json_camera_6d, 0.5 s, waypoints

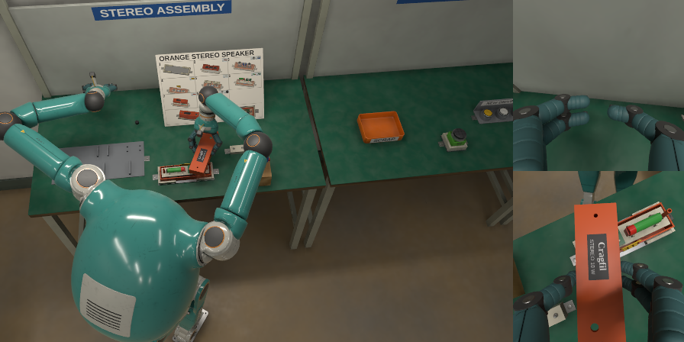R -200 -82 1789, -13 79 60, -97 -23 9, 52, tips 0 -34 145, 12 35 147, -12 35 147. L -626 -341 1873, -19 -39 90, 98 -15 14, 21, tips 0 20 129, 12 -18 131, -12 -19 131. Base. Camera 1591, 5 -51 -86
{"right": {"position": [-0.200, -0.082, 1.789], "rotation": [-0.213, 0.572, -0.792, -0.968, -0.234, 0.091], "gripper": 0.052, "thumb": [0.000, -0.034, 0.145], "index": [0.012, 0.035, 0.147], "middle": [-0.012, 0.035, 0.147]}, "left": {"position": [-0.626, -0.341, 1.873], "rotation": [-0.078, -0.907, -0.414, 0.979, -0.149, 0.141], "gripper": 0.021, "thumb": [0.000, 0.020, 0.129], "index": [0.012, -0.018, 0.131], "middle": [-0.012, -0.019, 0.131]}, "base": [0.000, 0.000, 0.000]}

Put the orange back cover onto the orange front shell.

{"right": {"position": [-0.235, -0.059, 1.773], "rotation": [-0.676, 0.318, -0.665, -0.661, -0.660, 0.356], "gripper": 0.037, "thumb": [0.000, -0.012, 0.140], "index": [0.012, 0.016, 0.143], "middle": [-0.012, 0.016, 0.143]}, "left": {"position": [-0.626, -0.341, 1.873], "rotation": [-0.078, -0.907, -0.414, 0.979, -0.149, 0.142], "gripper": 0.021, "thumb": [0.000, 0.019, 0.129], "index": [0.012, -0.019, 0.131], "middle": [-0.012, -0.018, 0.131]}, "base": [0.000, 0.000, 0.000]}
